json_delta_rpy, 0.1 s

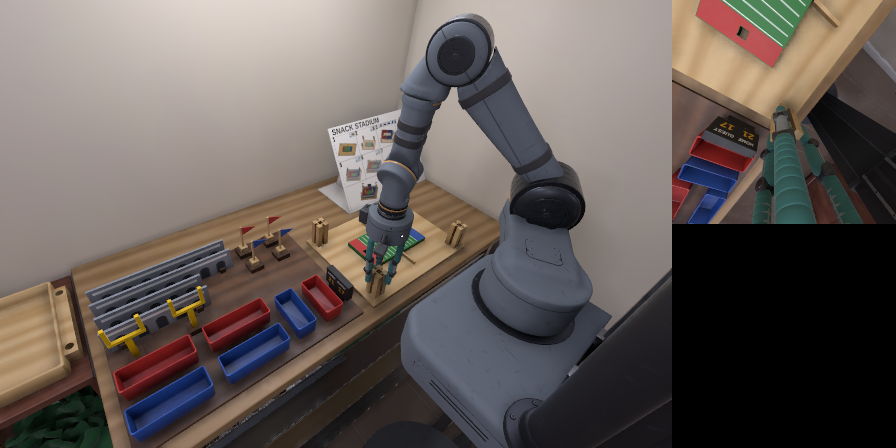R 361 -13 90, -1 1 -100, -23 -97 -1, 42. Base. Camera -6 460 719, 59 -51 -63, -61 -79 6

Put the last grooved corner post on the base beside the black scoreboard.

{"arm": {"position": {"x": 0.1, "y": 0.0, "z": -1.9}, "grip": 0.28}}
